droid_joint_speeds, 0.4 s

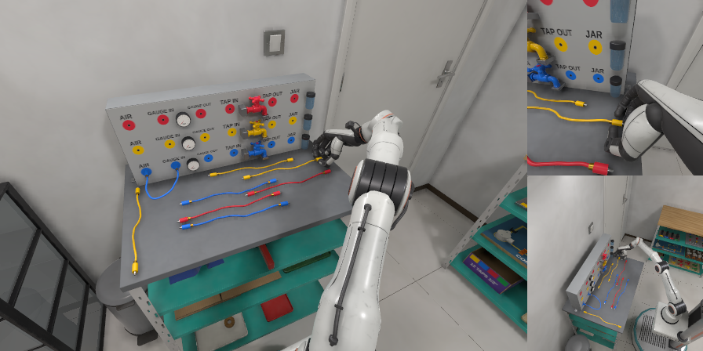R joints 48 56 48 26 82 -68, 697 -411 -1, 9 52 -85, 99 -15 1, 11, tips 24 44 154, 25 90 156, 9 61 106, -14 57 93, -31 55 84. Torso joints 358. Base. Head -23 38. Camera 20 120 586, 72 -31 -62, -40 -92 0

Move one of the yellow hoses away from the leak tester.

[0.00, 0.01, -0.01, 0.00, 0.00, 0.00, 0.98, 0.000, 0.009, 0.000, 0.001, -0.015, 0.002, 0.000, 0.000, 0.000, 0.000, 0.000, 0.000, 0.000, 0.000, 0.000, 0.000, 0.000, 0.000, 0.000, 0.00, 0.00]
